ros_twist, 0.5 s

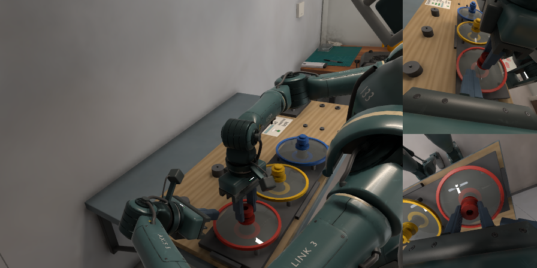R 326 174 939, 0 -1 -100, 19 98 -1, 33. L 381 232 952, -18 -82 -54, -98 21 0, 0. Base. Camera 17 674 1478, 56 -68 -48, -81 -58 -12

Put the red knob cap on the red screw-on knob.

right_twist: {linear: {x: 0.000, y: -0.001, z: 0.000}, angular: {x: 0.00, y: 0.01, z: 0.00}}
right_gripper: {position: 0.047}
left_twist: {linear: {x: 0.000, y: 0.001, z: 0.008}, angular: {x: 0.00, y: 0.00, z: 0.00}}
left_gripper: {position: 0.000}
cmd_vel: {linear: {x: 0.000, y: 0.000}, angular: {z: 0.000}}
